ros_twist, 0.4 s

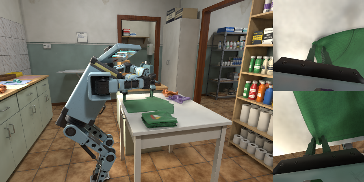R 277 143 834, 0 0 -100, 1 -100 0, 20. L 586 232 834, 2 0 -100, 0 -100 0, 21. Base. Camera 61 -1280 1291, 22 94 -25, 97 -23 1

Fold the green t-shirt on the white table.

right_twist: {linear: {x: 0.000, y: -0.008, z: 0.000}, angular: {x: 0.01, y: 0.00, z: 0.00}}
right_gripper: {position: 0.014}
left_twist: {linear: {x: 0.000, y: -0.009, z: 0.000}, angular: {x: -0.01, y: 0.02, z: 0.00}}
left_gripper: {position: 0.015}
cmd_vel: {linear: {x: 0.000, y: 0.000}, angular: {z: 0.000}}
